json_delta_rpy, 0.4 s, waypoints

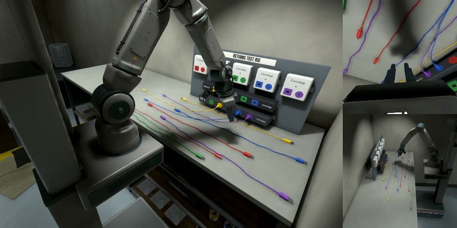R 528 -190 125, 24 -24 -94, 72 70 1, 24. Base. Camera -162 -503 551, 60 62 -51, 72 -69 2

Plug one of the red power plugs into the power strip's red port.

{"arm": {"position": {"x": -89.3, "y": -25.6, "z": -27.8}, "rotation": {"roll": -0.6, "pitch": 0.6, "yaw": -25.6}}, "base": {"forward": 0.2, "left": 0.0, "turn_left": 0.0}}
